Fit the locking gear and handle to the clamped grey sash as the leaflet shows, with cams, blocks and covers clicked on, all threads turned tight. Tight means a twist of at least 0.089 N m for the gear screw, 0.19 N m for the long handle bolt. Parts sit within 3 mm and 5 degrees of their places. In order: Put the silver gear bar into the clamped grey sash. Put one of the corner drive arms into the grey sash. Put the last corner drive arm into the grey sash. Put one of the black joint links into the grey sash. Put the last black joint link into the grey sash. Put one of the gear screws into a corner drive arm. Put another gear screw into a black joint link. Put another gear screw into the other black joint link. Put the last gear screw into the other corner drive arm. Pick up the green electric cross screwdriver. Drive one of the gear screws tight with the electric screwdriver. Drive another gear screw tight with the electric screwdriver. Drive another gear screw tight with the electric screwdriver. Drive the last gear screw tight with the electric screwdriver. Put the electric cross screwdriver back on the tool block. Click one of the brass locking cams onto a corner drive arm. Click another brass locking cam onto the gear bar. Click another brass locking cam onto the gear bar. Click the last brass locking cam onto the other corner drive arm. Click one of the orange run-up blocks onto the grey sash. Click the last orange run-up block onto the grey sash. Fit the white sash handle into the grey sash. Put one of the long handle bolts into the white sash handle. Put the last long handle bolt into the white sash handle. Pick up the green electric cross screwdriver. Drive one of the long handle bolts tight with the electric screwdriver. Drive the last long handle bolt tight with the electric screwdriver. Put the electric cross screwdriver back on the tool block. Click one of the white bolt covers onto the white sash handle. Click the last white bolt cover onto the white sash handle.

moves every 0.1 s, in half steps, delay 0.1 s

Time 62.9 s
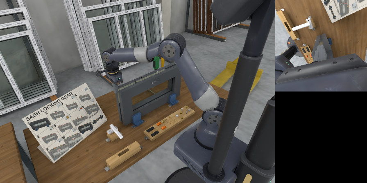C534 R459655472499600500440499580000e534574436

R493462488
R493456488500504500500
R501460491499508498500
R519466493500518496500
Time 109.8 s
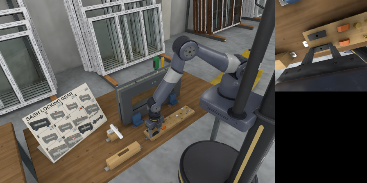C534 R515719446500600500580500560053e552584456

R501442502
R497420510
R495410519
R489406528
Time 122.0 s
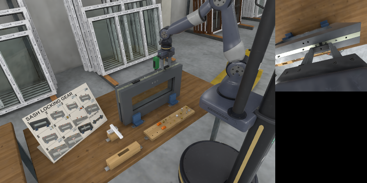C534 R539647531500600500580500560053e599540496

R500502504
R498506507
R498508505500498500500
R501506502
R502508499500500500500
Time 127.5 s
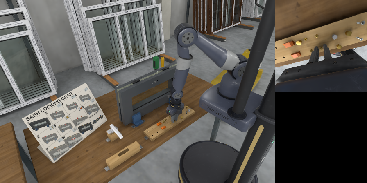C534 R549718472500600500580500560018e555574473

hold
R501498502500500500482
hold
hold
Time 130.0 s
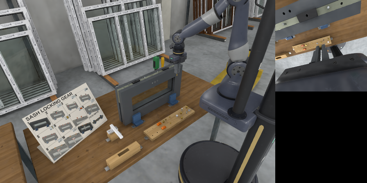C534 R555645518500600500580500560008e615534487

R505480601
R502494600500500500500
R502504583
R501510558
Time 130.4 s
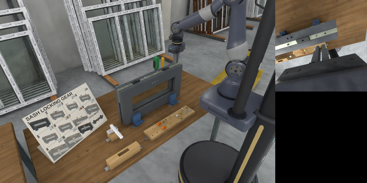C534 R556641540500600499580501560008e610536495

R501508530
hold
R502500499
hold
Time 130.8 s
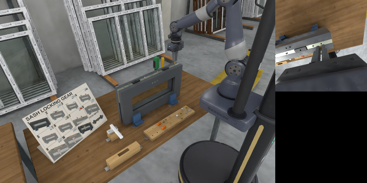C534 R556643545500600500580500560008e609537498

hold
hold
hold
R501500497
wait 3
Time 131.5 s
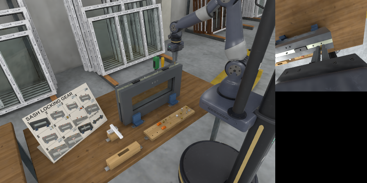C534 R556643545500600500580500560008e609537498

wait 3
R501508504
R502514506
R501512504
R503506501
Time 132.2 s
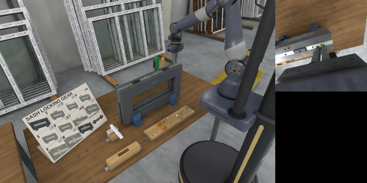C534 R556645546500600500580500560008e608537499

R503506501
R502508499
hold
hold
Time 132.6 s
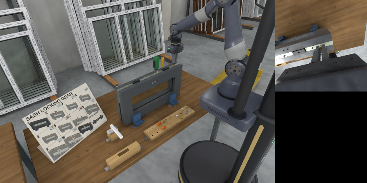C534 R556647546500600500580500560008e607538499

hold
R501506502
R500512500
R502514499
R502512499
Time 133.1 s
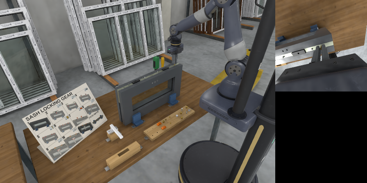C534 R556648546500600500580500560008e606538500

R503510501
R502506499
hold
R502502499
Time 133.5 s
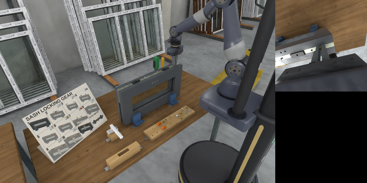C534 R556650546500600500580500560008e606539501

hold
hold
R502502499500500500510
R502502499500500500508
hold
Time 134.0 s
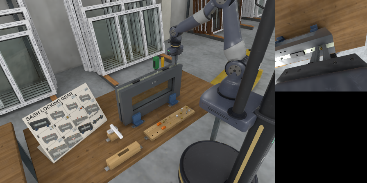C534 R556651546500600500580500560016e606539501

hold
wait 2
R502478499
R502460493
R501464470
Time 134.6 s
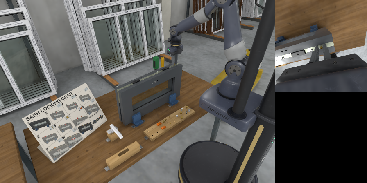C534 R556646545500600500580500560016e608538499

R499478442
R494490419
R492502407500500500503
R490518403
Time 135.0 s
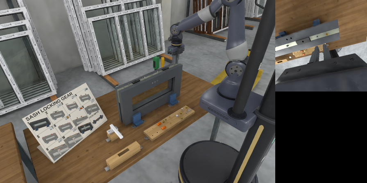C534 R554644529500600501580500560017e612535491

R488536408
R485554418
R485566427
R484576436
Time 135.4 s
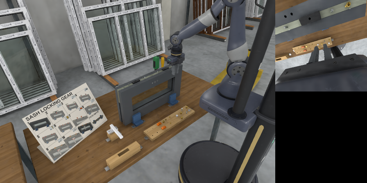C534 R551655510500600501580500560019e606536487

R484582446
R483586451
R485588454
R485590456
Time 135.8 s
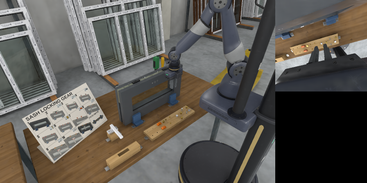C534 R547674498500600500580500560019e590543488

R486590458
R489590459
R489590459
R489588459
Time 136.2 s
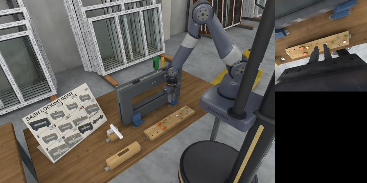C534 R544695489500600500580500560019e571556486

R491584461
R496568467
R498548477
R499524487
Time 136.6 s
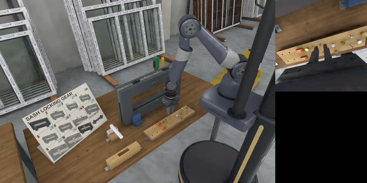C534 R542711482500600500580500560019e559568481

hold
hold
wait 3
R501498502
hold
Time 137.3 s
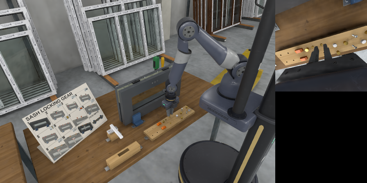C534 R542712481500600500580500560019e558569481

hold
hold
R503500501
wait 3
R503508501
R503518501
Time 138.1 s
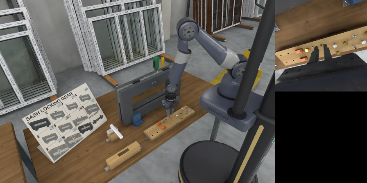C534 R542712481500600500580500560019e558570481

R501522502
R501520502
R502516499
R502512499
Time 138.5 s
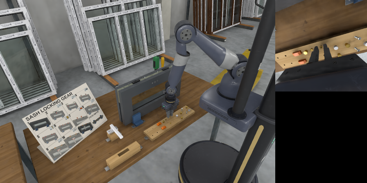C534 R542717482500600500580500560019e555574481

hold
R501502502
R501500502500500500481
R502500499
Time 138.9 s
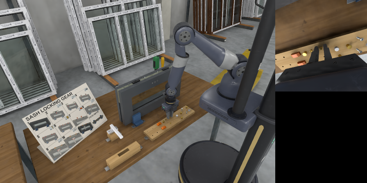C534 R542718482500600500580500560019e554575481

hold
hold
hold
hold
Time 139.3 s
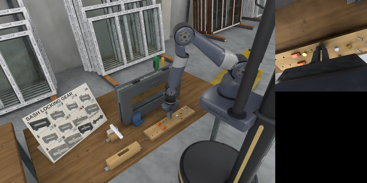C534 R542718481500600500580500560008e554575481

R503470501
R503440503
R506422510
R507414519
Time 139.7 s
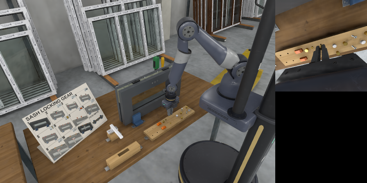C534 R542707482500600500580500560008e561565482

R509404524
R512400525
R511396524
R511396524
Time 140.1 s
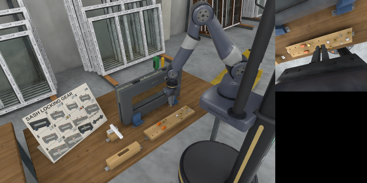C534 R544685488500600500580500560008e579549484

R508396527
R507398529
R505398535
R501404540
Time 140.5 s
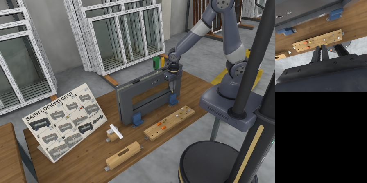C534 R546662494500600500580500560008e599538484

R497410553
R492418563
R487430578
R483448588
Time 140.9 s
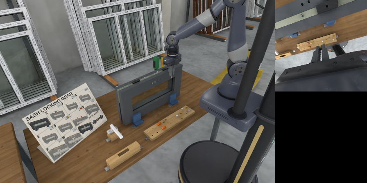C534 R544644508500600500580500560008e609535485

R479468596
R478486594
R481500578
R487508556
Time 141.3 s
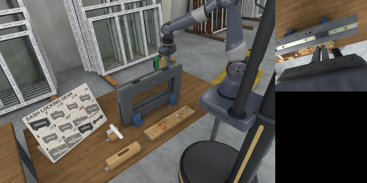C534 R539640528500600500580500560008e603537493

R494508530
hold
hold
hold
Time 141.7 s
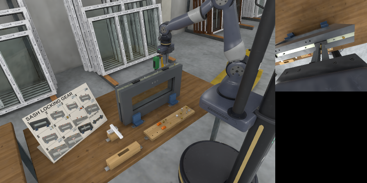C534 R538641532500600500580500560008e601539495

hold
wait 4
R500506500
R500514500
R502512499
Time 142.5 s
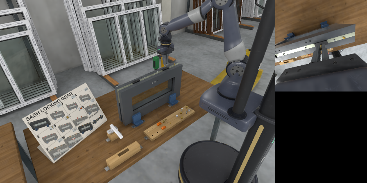C534 R538642532500600500580500560008e601539495

R503506501
R503506501
R502508499
R502504499
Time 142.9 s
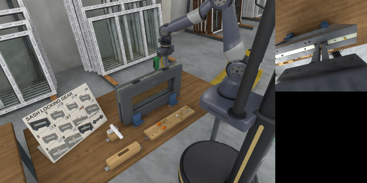C534 R538644532500600500580500560008e600539496

hold
hold
R503506501
R503512501
R501514502
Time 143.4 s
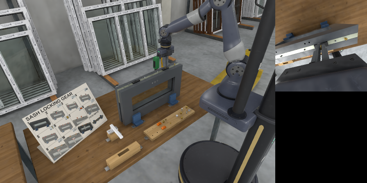C534 R538646532500600500580500560008e599540496

R500512500
R502510499
R502506499
hold
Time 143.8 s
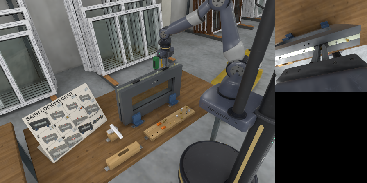C534 R538648532500600500580500560008e598540497

hold
R504504500
R504502500
R503502501
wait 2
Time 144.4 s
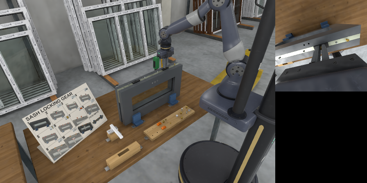C534 R538648532500600500580500560008e598540497

R500502500
R502502499
R501502497
R504502499
